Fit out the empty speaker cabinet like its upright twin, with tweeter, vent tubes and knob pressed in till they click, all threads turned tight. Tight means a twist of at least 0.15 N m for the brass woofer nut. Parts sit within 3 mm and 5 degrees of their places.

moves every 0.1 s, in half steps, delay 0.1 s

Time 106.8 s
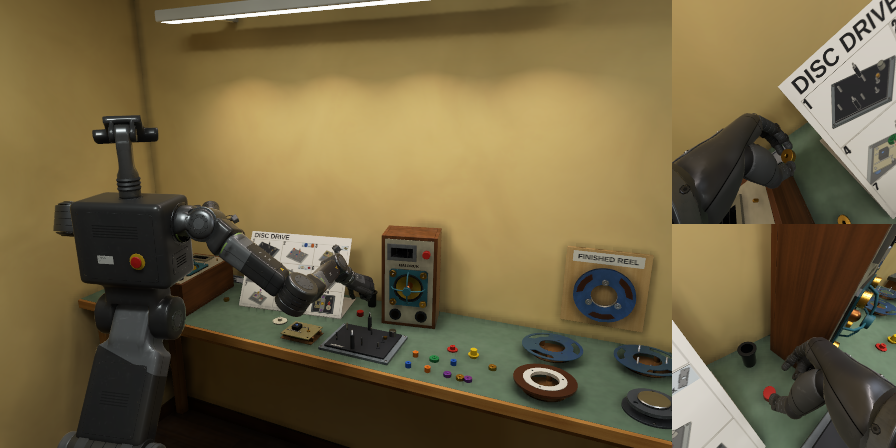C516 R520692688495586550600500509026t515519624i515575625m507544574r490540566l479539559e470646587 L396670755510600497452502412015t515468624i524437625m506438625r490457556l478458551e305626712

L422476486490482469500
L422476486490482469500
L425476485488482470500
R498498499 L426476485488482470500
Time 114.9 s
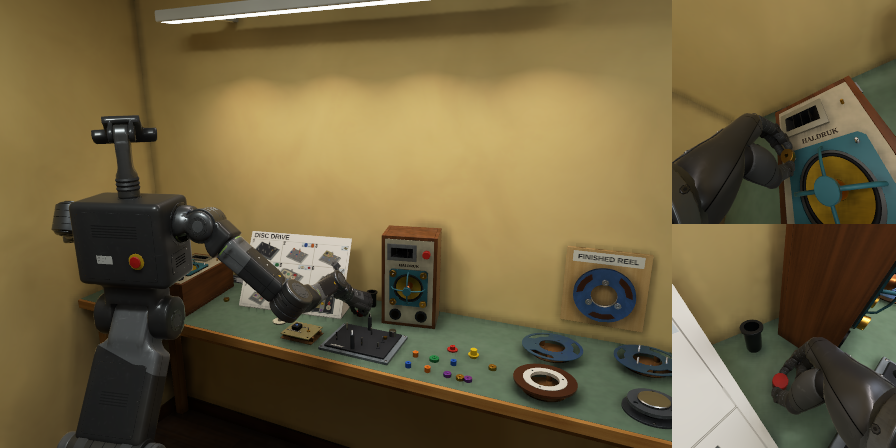C516 R519709692495587550600500509011t515529624i515564625m507545563r490543556l478542551e466654594 L340672755500600500487500401015t515467624i524437625m506437625r490457556l478458551e262628703

L497516501
hold
L496502500
hold
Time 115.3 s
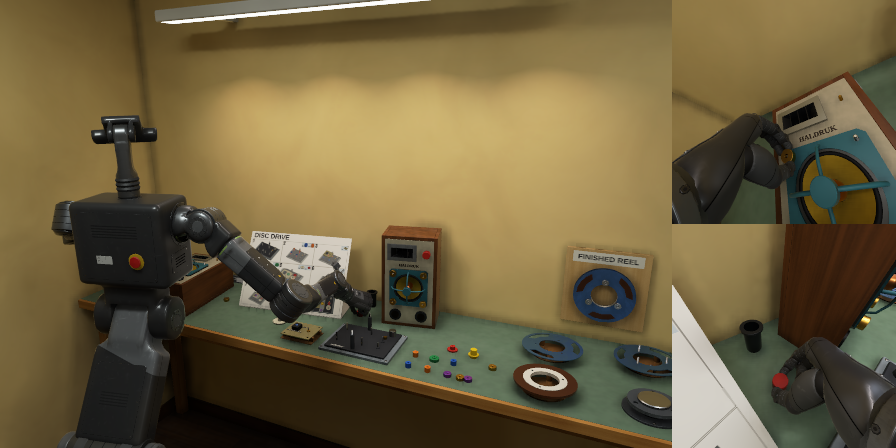C516 R519709692495587550600500509011t515529624i515564625m507545563r490543556l478542551e466654594 L340675755500600500487500401015t515468624i524438625m506438624r490457556l478458551e262630703

hold
Lt500494498i500503499m500502499
Lt500499500i499500500m500500501
Lt500501500i500499500m500499500
Lt500501500i500498500m500498500
Lt500502500i500498500m500497500
Lt500502500i500497500m500497500
Lt500503500i500497500
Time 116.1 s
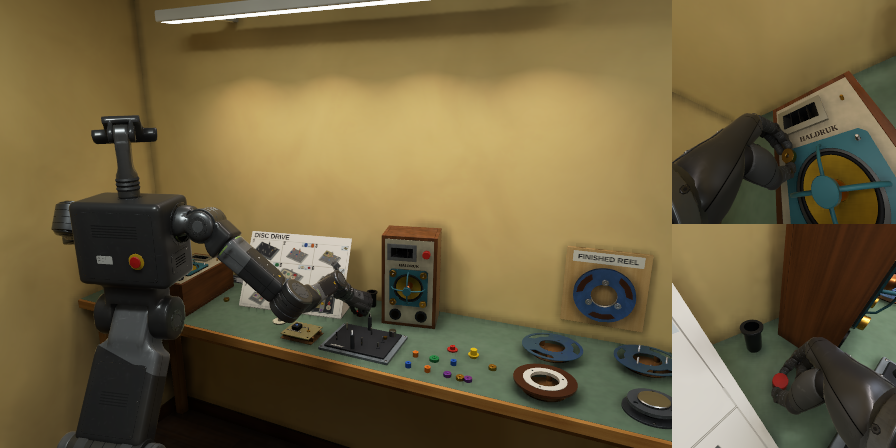C516 R519709692495587550600500509011t515529624i515564625m507545563r490543556l478542551e466654594 L340675755500600500487500401021t515471624i524435625m506435625r490457556l478458551e262630703

L501498498t500503500m500498500r500501502l500501502
Lt500503500i500498500m500498500r500501504l500501503
Lr500503505l501502506
Lm501498500r500501506l500501504
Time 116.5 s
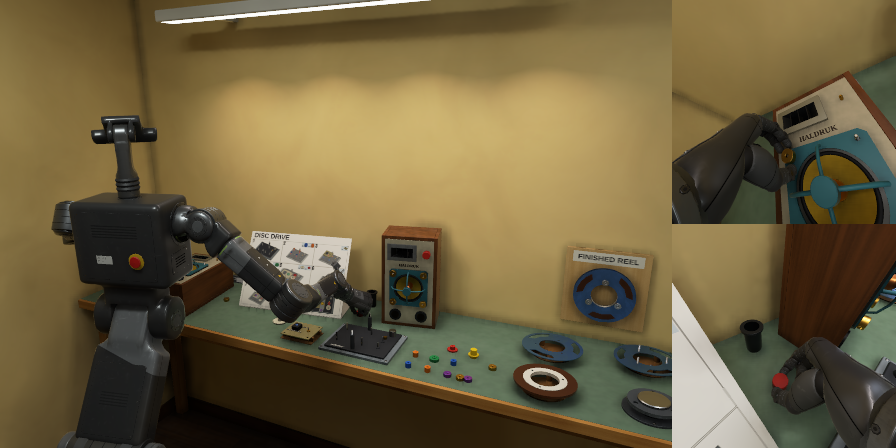C516 R519709692495587550600500509011t515529624i515564625m507545563r490543556l478542551e466654594 L340675755500600500487500401027t515474624i524432625m506433625r490459559l478459553e262630703

Lr500500504
L498484499r500499503l500500502
L498460499r500500502
L497446501r500500502
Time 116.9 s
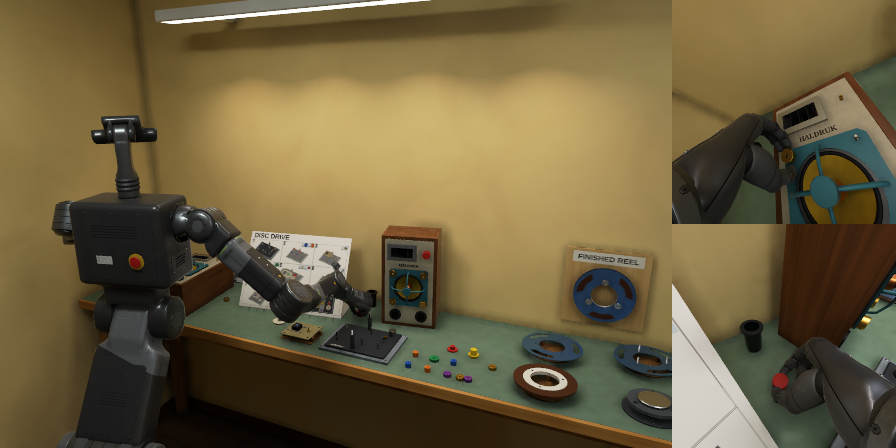C516 R519709692495587550600500509011t515529624i515564625m507545563r490543556l478542551e466654594 L340674755500600500487500401028t515474624i524431625m507431625r490459564l478460556e262629703

L496446500l500500502
L496462499r500500501
L498480499
Ll501501501
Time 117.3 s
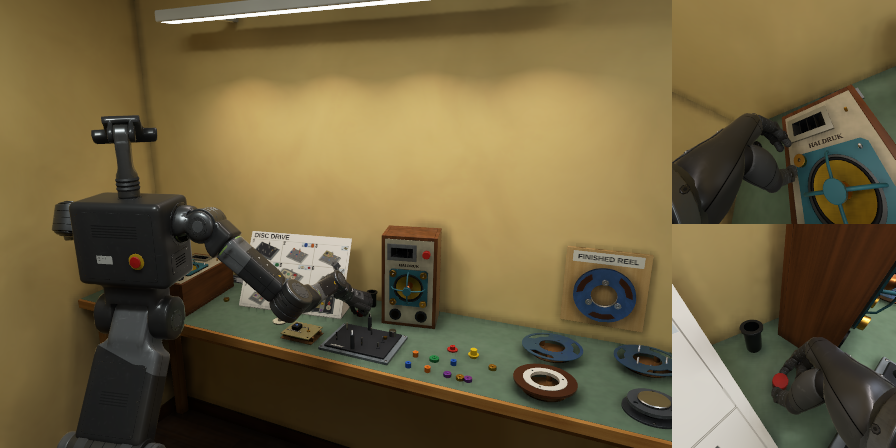C516 R519709692495587550600500509011t515529624i515564625m507545563r490543556l478542551e466654594 L340664755500600500487500401028t515474624i524431625m507431625r490459566l478460559e262625704

hold
hold
Le501508498
Le508536490
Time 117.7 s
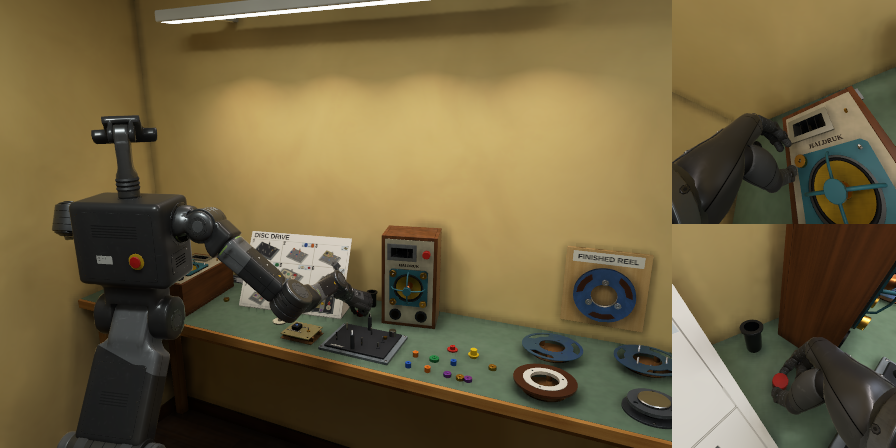C516 R519709692495587550600500509011t515529624i515564625m507545563r490543556l478542551e466654594 L340664755500600500487500401028t515475624i524431625m507431625r490460566l479461560e262626705

Le516558485
Le525570479
Le532572478
Le536568477
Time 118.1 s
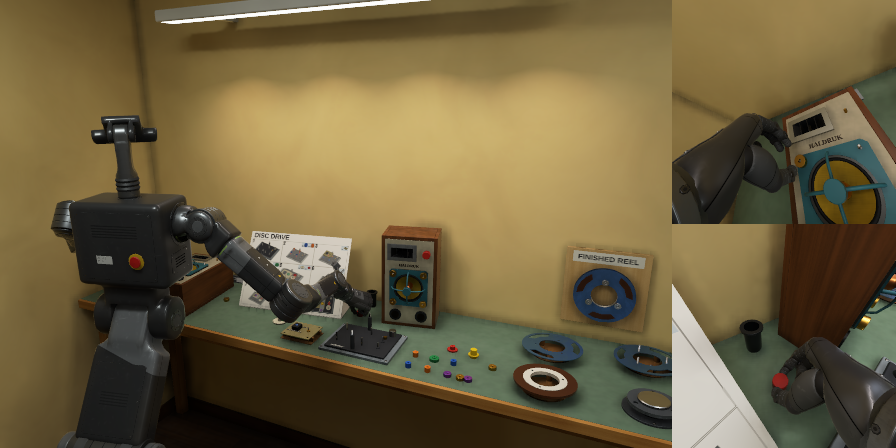C516 R519709692495587550600500509011t515529624i515564625m507545563r490543556l478542551e466654594 L340664755500600500487500401028t515475624i524431625m507431625r490460566l479461560e265635702

Le541566475
Le547564473
Le552560470
Le556556470
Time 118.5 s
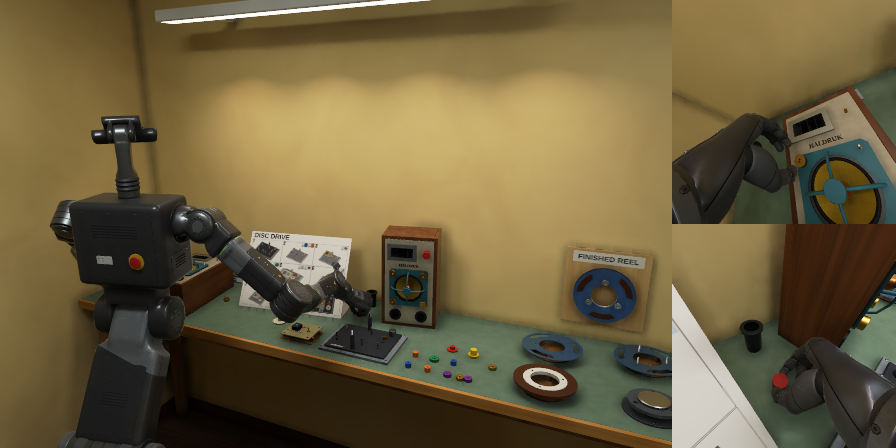C516 R519709692495587550600500509011t515529624i515564625m507545563r490543556l478542551e466654594 L340664755500600500487500401028t515475624i524431625m507431625r490460566l479461560e274650697

Le562552470
L498500499500500500500e557542472
Le533522485
hold
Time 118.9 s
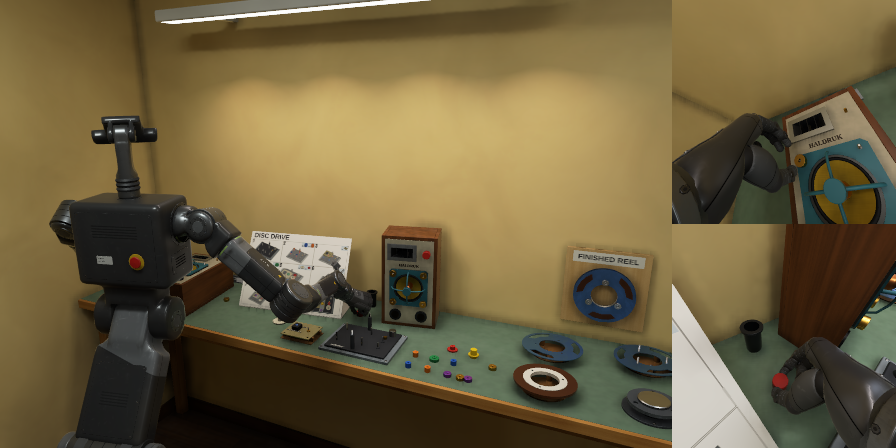C516 R519709692495587550600500509011t515529624i515564625m507545563r490543556l478542551e466655594 L340664755500600500487500401028t515475624i524431625m507431625r490460566l479461560e286660690

hold
hold
R498472499 L482484491499498491500
R498444495500498500500 L465468480501494481500
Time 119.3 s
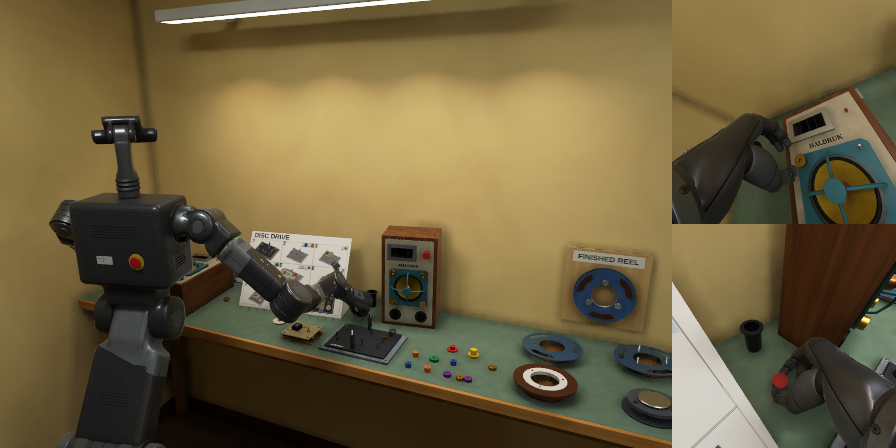C516 R519708692495587549600500509011t515529624i515564625m507545563r490543556l478542551e466654593 L339663754502600500488500401028t515475624i524431625m507431625r490460566l479461560e286661689

R494418483500494500500 L447454472500490472500
R487408472500492500500 L436448465500488466500
R483400466500490500500 L433444462501490464500
R477398466500486500500 L433446462500490466500
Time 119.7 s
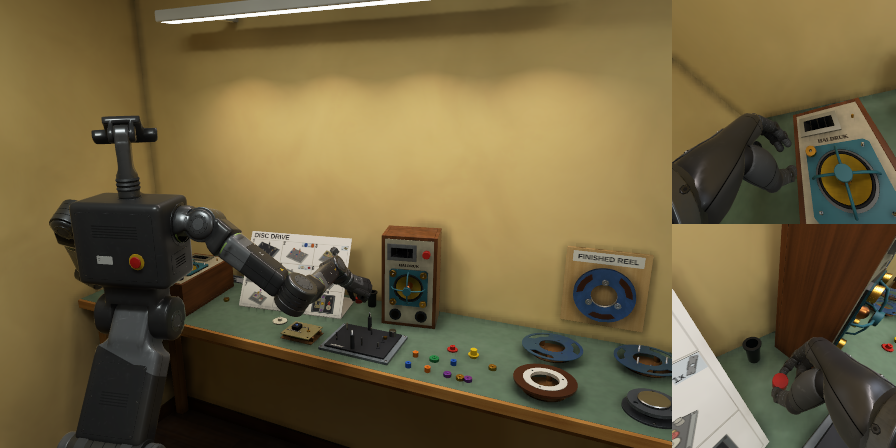C516 R517692688494587549599500513011t515529624i515564625m507545563r490543556l478542551e470647587 L329654749522598501495502400028t515475624i524431625m507431625r490460566l479461560e281664685

R460400475500484500500e509448454 L435446463498488465500e463506473
R445410488500486500500e503466465 L436446465498488465500e435496474
R426424504500486500500e500482483 L434446465499488463500e413486470
R410442518499486502500e503490497 L434448465499488463500e406482461
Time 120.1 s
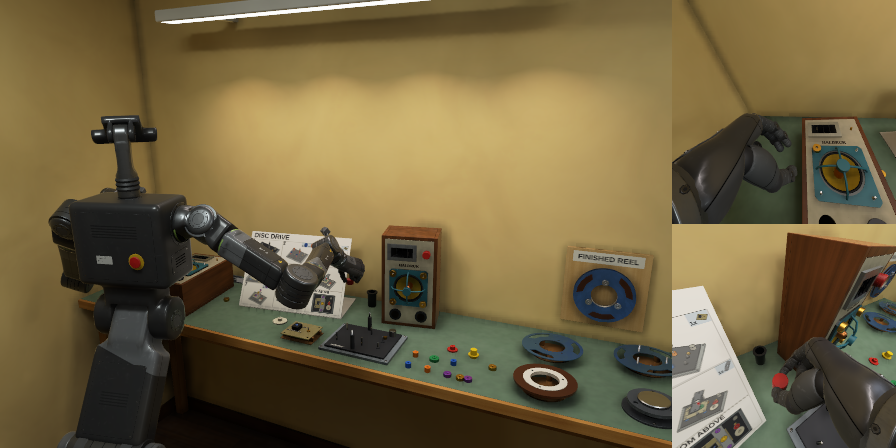C516 R506671684488587548597500525011t515529624i515564625m507545563r490543556l478542551e472636577 L315641739549587505505503400028t515475624i524431625m507431625r490460566l479461560e266665677

R401456529499486502500e511490511 L438448466500490466500e424484457
R399468535500488500500e518486522 L444452468499492468500e456496462
R399476541500486500500e524480533 L456462475499492474500e470500467
R398482545499486502500e533472544 L468474484498494482500e469496474
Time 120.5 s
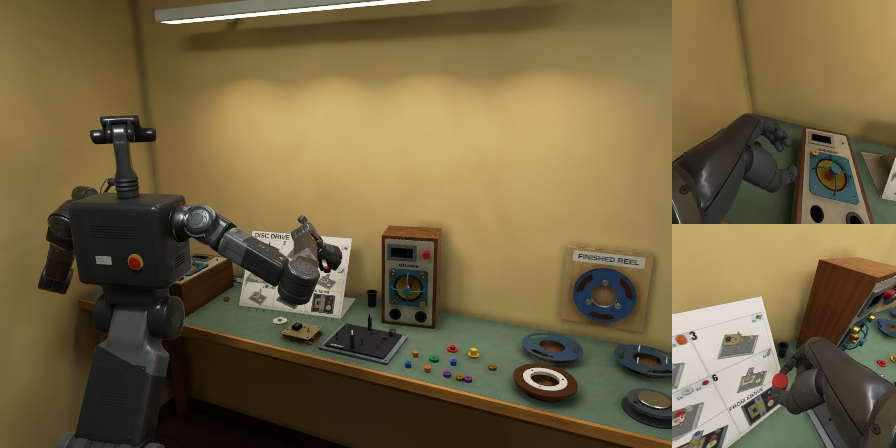C516 R487664689484587547595500532011t515529624i515564625m507545563r490543556l478542551e474634579 L305631733566575509512501401028t515475624i524431625m507431625r490460566l479461560e256663670

R399486548500486500500e537460556 L483486494499498491500e478494483
R399490548500486500500
R414492541500488500500e526474567
R422494537499490502500e502534563
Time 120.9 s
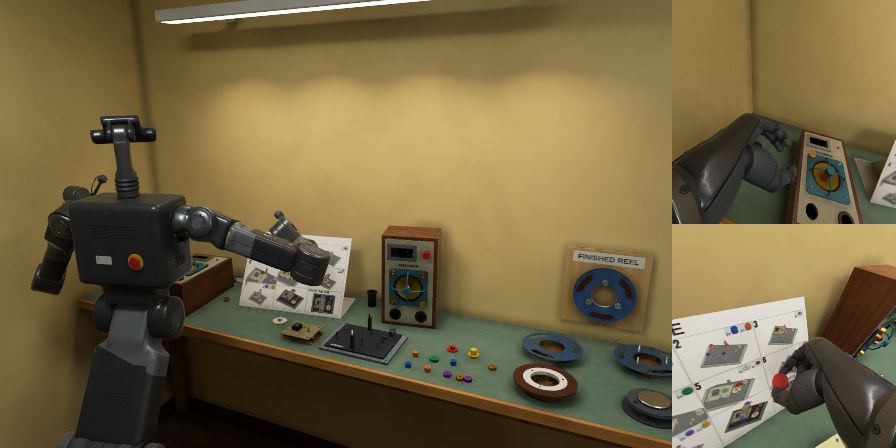C516 R466661698480587545591499542011t515529624i515564625m507545563r490543556l478542551e481626591 L302628731570571510513500401028t515475624i524431625m507431625r490460566l479461560e252662667

R422496537499490502500e483576568
R409496545499488502500e471588583
R401496548500486500500
R397496553502486501500e458568600
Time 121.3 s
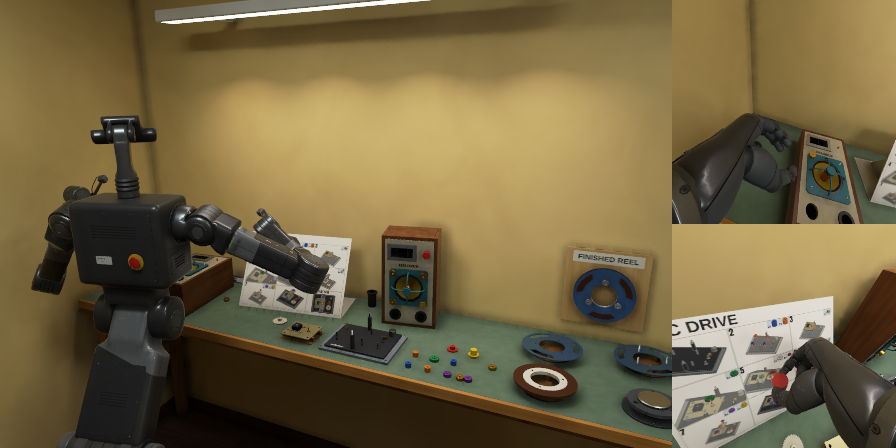C516 R448660706476587543588500548011t515529624i515564625m507545563r490543556l478542551e479638606 L302628731570571510513500401028t515475624i524431625m507431625r490460566l479461560e252662667

R399498552502486501500e456552601
R402498551500486500500e450546599
R403498549500486500500e443542594
R403500549502488501500e439532588
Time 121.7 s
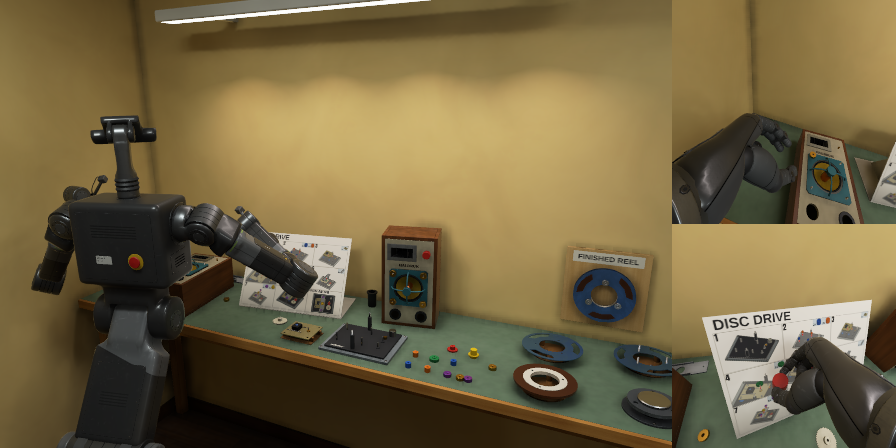C516 R424660718471587540581500558011t515529624i515564625m507545563r490543556l478542551e466653632 L302628732570571510513500401028t515475624i524431625m507431625r490460566l479461560e252662667

R402500551502488501500
R401500553500486500500
R404500552500486500500
R406502552500488500500e435504572
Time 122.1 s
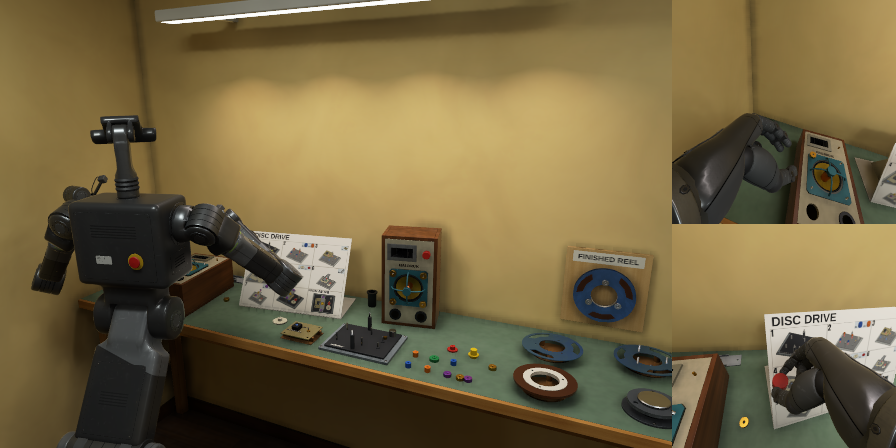C516 R405660728468587538576500565011t515529624i515564625m507545563r490543556l478542551e455657645 L302629732570571510513500401028t515475624i524431625m507431625r490460566l479461560e252662667

R407502555500488500500e434498567
R408502557502488501500e435496561
R411504561501486503500e435492555
R419510568501486503500e436488551
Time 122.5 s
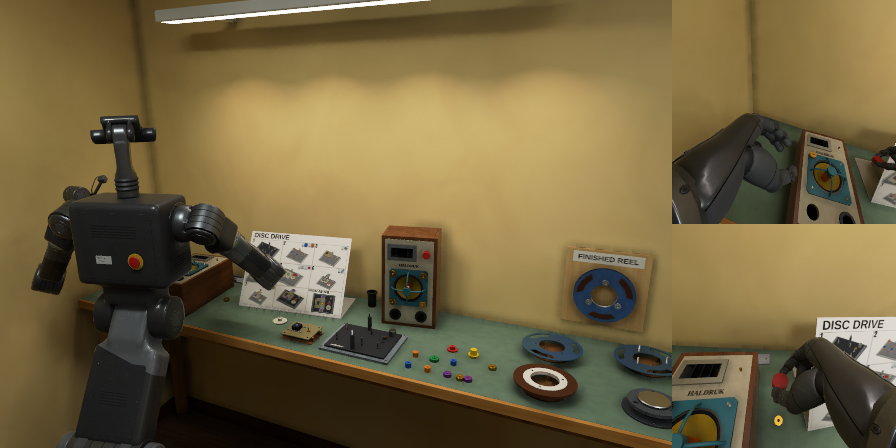C516 R384661740465587535570500571011t515529624i515564625m507545563r490543556l478542551e441657660 L302629732570571509513500401028t515475624i524431625m507431625r490460566l479461560e252662667

R438516575502486501500e447484544
R469524582502486501500
R495532577502488501500
R508538552
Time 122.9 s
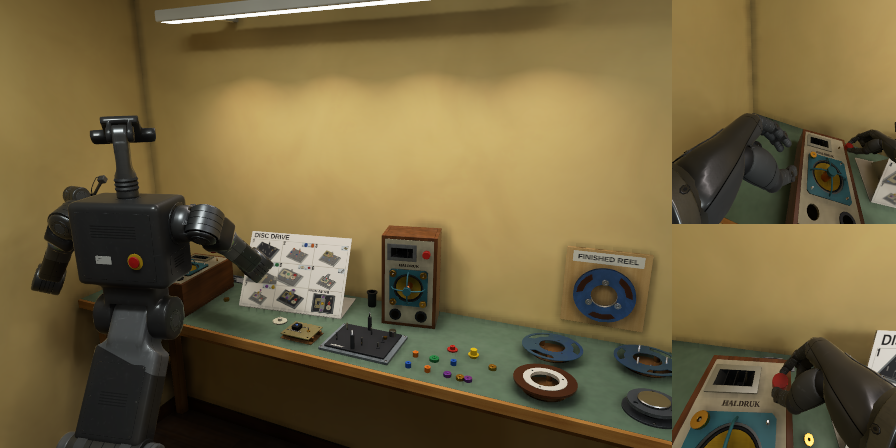C516 R373666756461587531562500578011t515529624i515564625m507545563r490543556l478542551e430654669 L302629732570571509513500401028t515475624i524431625m507431625r490460566l479461560e252662667

R509534522500498500500
R507518505
hold
hold
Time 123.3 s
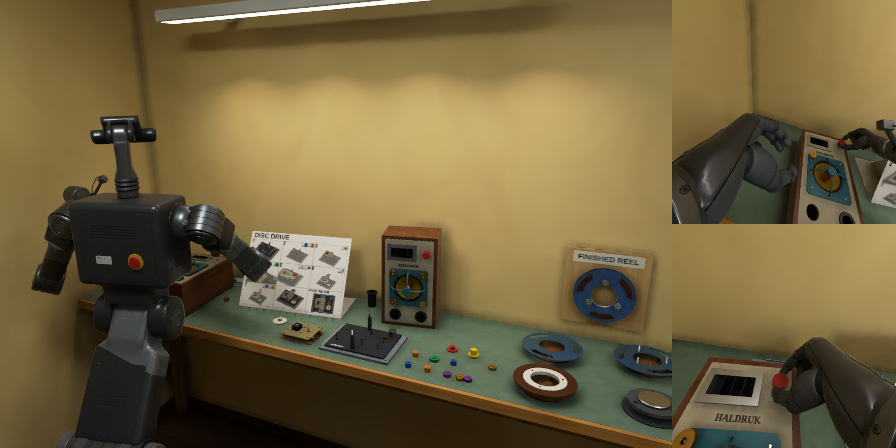C516 R373672762461587530561500580011t515529624i515564625m507545563r490543556l478542551e428653670 L302629732570571509513500401028t515475624i524431625m507431625r490460566l479461560e252662667

hold
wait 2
R503498497 L504496495
R504498495 L507496494
hold
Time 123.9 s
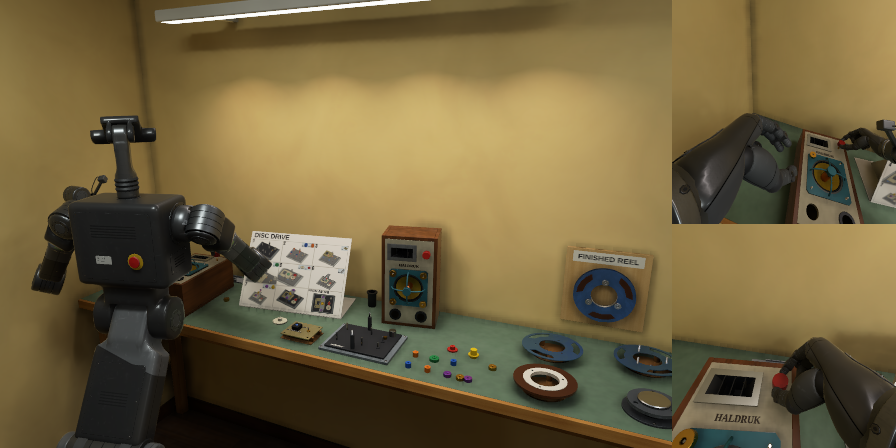C516 R374672761461587530561500579011t515529624i515564625m507545563r490543556l478542551e428654670 L302628732570571509513500401028t515475624i524431625m507431625r490460566l479461560e252662667

hold
R503498499
hold
R503500499
R503506499
R501512498
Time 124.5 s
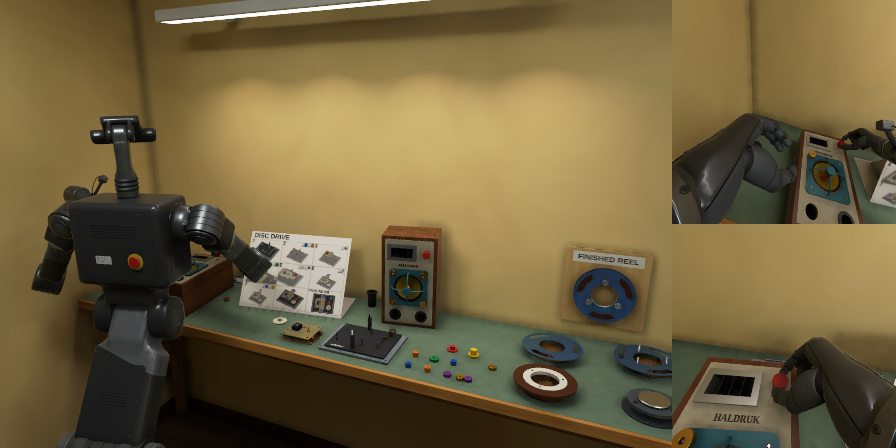C516 R374672761461587530561500579011t515529624i515564625m507545563r490543556l478542551e428654670 L303628731570571509513500401028t515475624i524431625m507431625r490460566l479461560e252662667

R501514498
R501514498
R503514497
R503512497t499511497
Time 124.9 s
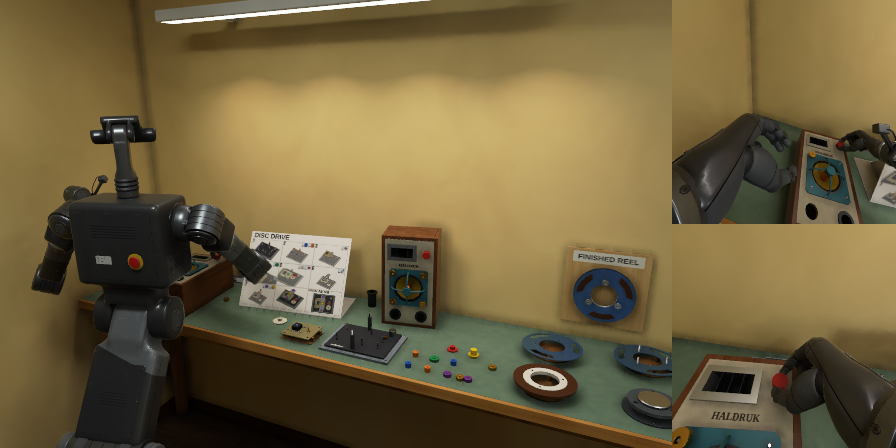C516 R374676761461587530561500579011t516529624i515564625m507545563r490543556l478542551e428655669 L303628731570571509513500401028t515475624i524431625m507431625r490460566l479461560e252662667

hold
hold
hold
Rt500506499i501495499
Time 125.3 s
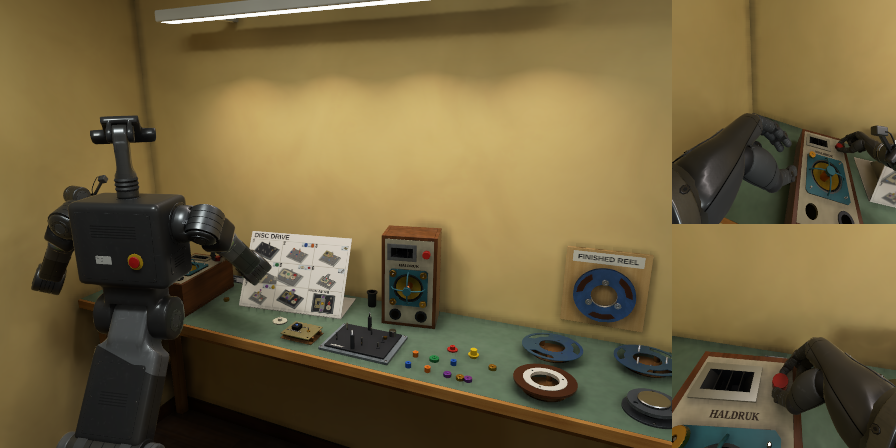C516 R374676761461587530561500579011t515529624i515564625m507545563r490543556l478542551e428656668 L303628731570571509513500401028t515475624i524431625m507431625r490460566l479461560e252662667

Rt501500500i500499500
Rt500499500i500501500
Rt500499500i500502500
Rt500498500i500502500
Rt500498500i500503500
Rt500496500i500504500
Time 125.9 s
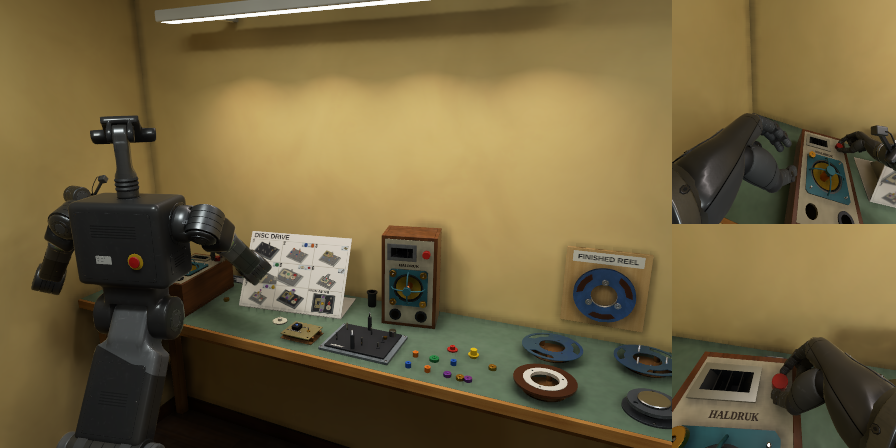C516 R374676761461587530561500579015t515526624i515566625m507545563r490543556l478542551e428656668 L303628731570571509513500401028t515475624i524431625m507431625r490460566l479461560e252662667

hold
Rm500499505r500499502l500499501
Ri500501500m500498507r500498506l500498505
Ri500501500m499498507r500498504l500499504
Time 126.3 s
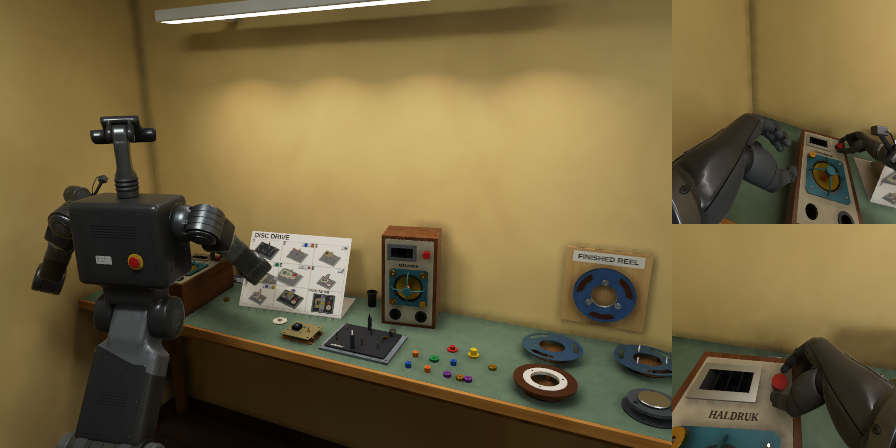C516 R374677761461587530561500579020t515523624i515570625m507544565r490543557l478541551e428656668 L303628731570571509513500401028t515475624i524431625m507431625r490460566l479461560e252662667

Rm499500506r500498507l501499506
R503484499i500501500m499500504
R503460497m500500502r500499505l501499504e507484511
R506446496m500500502r500500502l500500502e510478514
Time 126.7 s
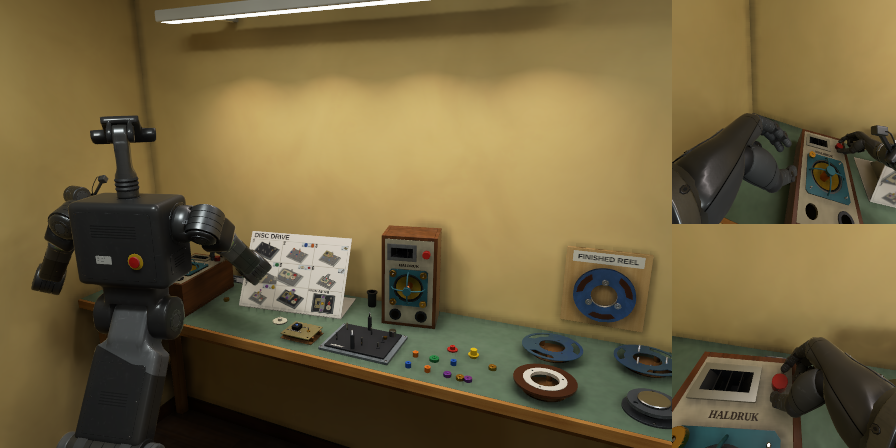C516 R374676761461587530561500579020t515522624i515571625m506543572r490540564l479539557e428655669 L303628731570571509513500401028t515475624i524431625m507431625r490460566l479461560e252662667

R507448492e510482512
R507462492
R504480495
hold
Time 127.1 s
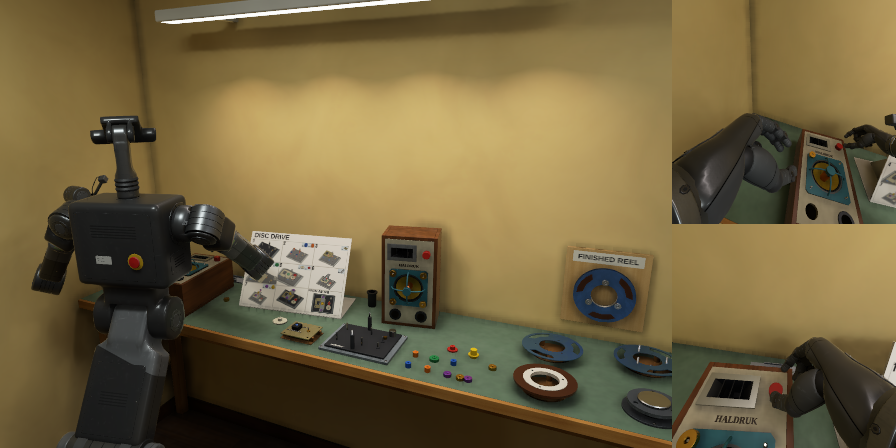C516 R375666760461587530561500579020t515522624i515572625m506543574r490540566l478539559e430652671 L303628731570571509513500401028t515475624i524431625m507431625r490460566l479461560e252662667

hold
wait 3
R499498497
hold
hold
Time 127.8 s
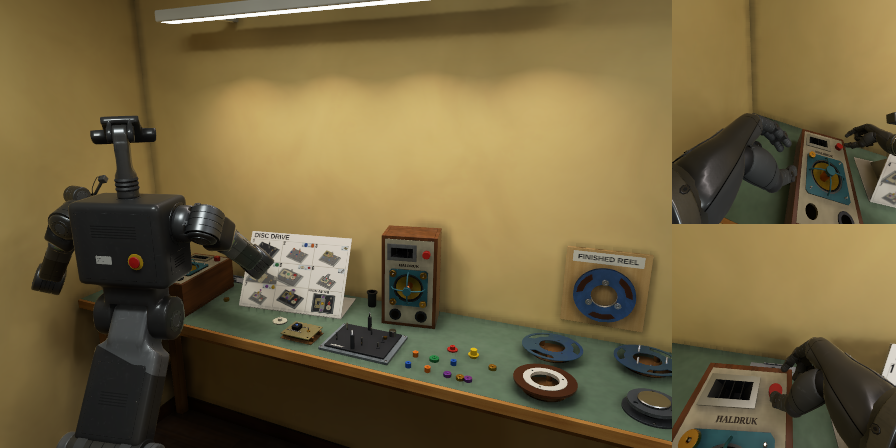C516 R375665760461587530561500579020t515522624i515572625m506543574r490540566l478539559e430651671 L303628731570571509513500401028t515475624i524431625m507431625r490460566l479461560e252662667

hold
Rt504502500i500504500m500500501
Rt529516498i500520500m499501514r500499504l500500501
Rt548536485i503548490m498530546r498509534l500500517
Rt547554468i508559478m497582544r494550554l493522541
Rt521562456i509549473m499602516r493594534l483565537
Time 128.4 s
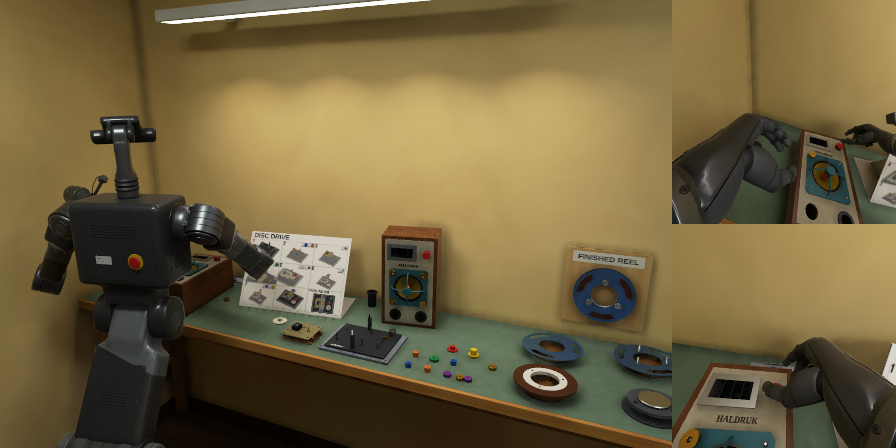C516 R375665760461587530561500579019t543536623i515593625m505545593r490538575l479538563e430652671 L303628731570571509513500401028t515475624i524431625m507431625r490460566l479461560e252662667

Rt493551462i509525481m500578487r494596498l479578511
Rt489528478i505510490l486561486
Rt492508495i501500501m501507494l496525485
Rt499492506i494478519m500479512r500496503l500506495
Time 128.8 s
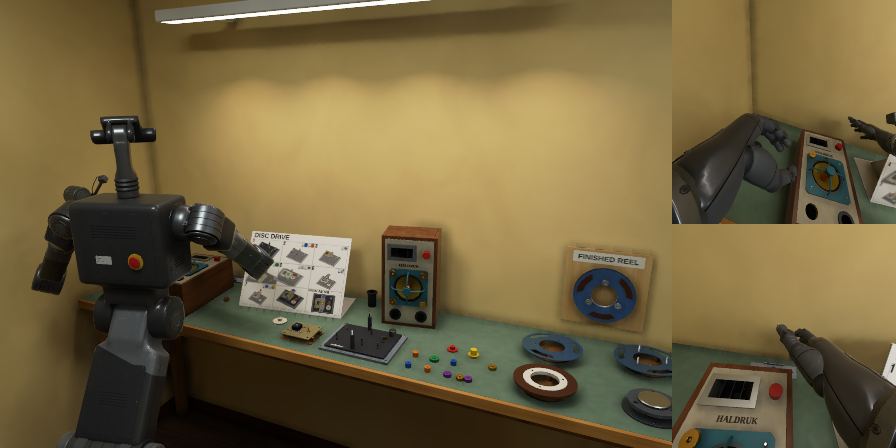C516 R375665760461587530561500579028t561601576i526641599m504647609r482640603l459613594e430652671 L303628731570571509513500401028t515475624i524431625m507431625r490460566l479461560e252662667

Rt494478513i491445530m499431515r502456521l502484510
Rt483465512i492419523m501403482r506411505l511441512
Rt470457502i497429508m502422455r507410466l517422482
Rt470464496m503464454r505442450l515440461
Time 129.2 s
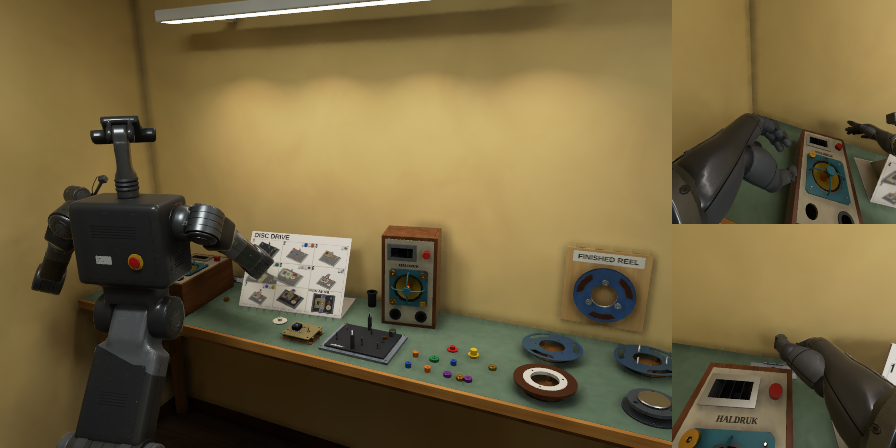C516 R375665760461587530561500579000t553582588i517592628m503580622r485597620l463598601e430652671 L303628731570571509513500401028t515475624i524431625m507431625r490460566l479461560e252662667

Rt479478494l510476464
Rt490491495i500494498m500499492l504498482
Rt495497496i500498499r500500494l501500494
R501498498497500497500t498497497i500498500r500501495l500500496
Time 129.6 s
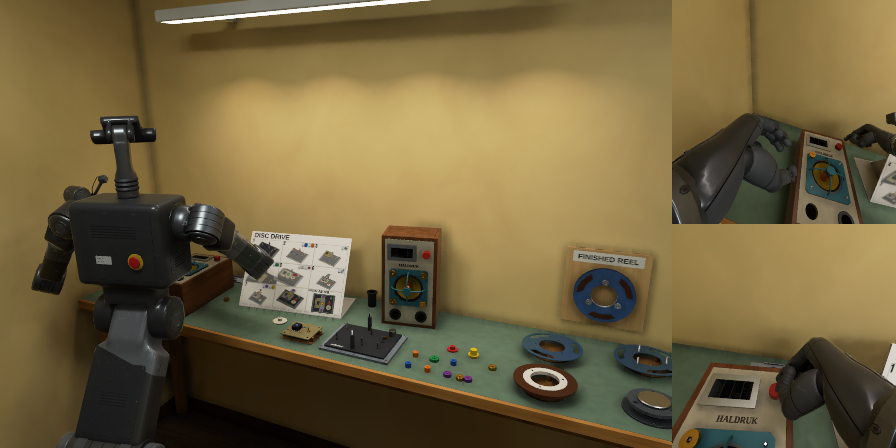C516 R375665760461587530561500579000t524547584i517550625m506544576r490539571l478539563e430652671 L303628731570571509513500401028t515475624i524431625m507431625r490460566l479461560e252662667

R498500499493500491500t498498498i500499500
R496502500487500482500
R495504502483500477500
R495506502482500478500
